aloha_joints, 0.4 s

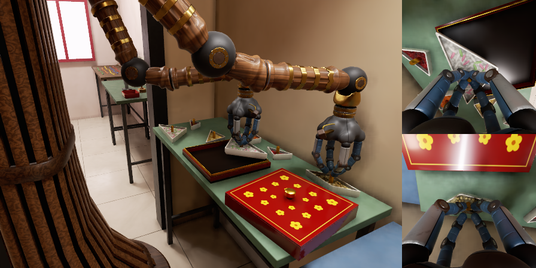R joints 1 38 6 47 -4 -85 -69, 796 -292 66, -1 -1 -100, 44 90 -1, 22, tips 0 -21 179, 20 0 179, 0 21 179, -20 0 179. L joints -36 17 14 81 -5 -99 59, 613 0 75, -1 2 -100, -79 -62 0, 6, tips 0 12 179, 11 0 178, 0 -13 179, -14 0 179. Torso joints 581. Camera 164 -877 476, 28 89 -36, 95 -30 0
[-0.620, 0.301, 0.250, 1.422, -0.085, -1.725, 1.033, 0.03, 0.000, 0.012, 0.179, 0.011, 0.000, 0.178, 0.000, -0.013, 0.179, -0.014, 0.000, 0.179, 0.023, 0.660, 0.102, 0.824, -0.069, -1.483, -1.207, 0.11, 0.000, -0.021, 0.179, 0.020, 0.000, 0.179, 0.000, 0.021, 0.179, -0.020, 0.000, 0.179, 0.581]

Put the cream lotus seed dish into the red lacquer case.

[-0.619, 0.300, 0.249, 1.403, -0.084, -1.704, 1.034, 0.00, 0.000, -0.012, 0.162, -0.021, 0.000, 0.153, 0.000, 0.024, 0.151, 0.021, 0.001, 0.153, 0.025, 0.667, 0.101, 0.788, -0.069, -1.452, -1.206, 0.11, 0.000, -0.021, 0.179, 0.020, 0.000, 0.179, 0.000, 0.021, 0.179, -0.020, 0.000, 0.179, 0.581]
